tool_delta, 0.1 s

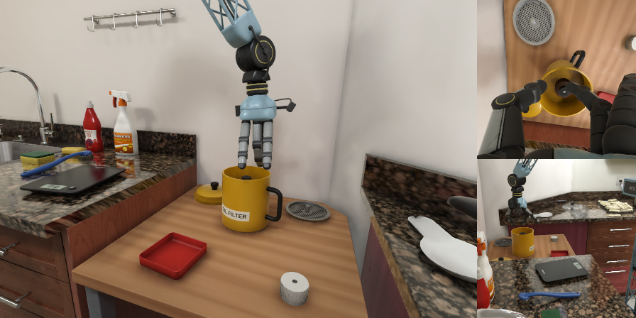R 70 165 680, 10 99 -1, -22 2 -98, 35, tips 0 -30 176, 30 122 160, 0 28 178, -30 124 157. Camera 368, 1 25 97, 100 -3 0

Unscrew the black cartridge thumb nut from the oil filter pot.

R470517501494491511501t500500500i500504496m500499500r500499501
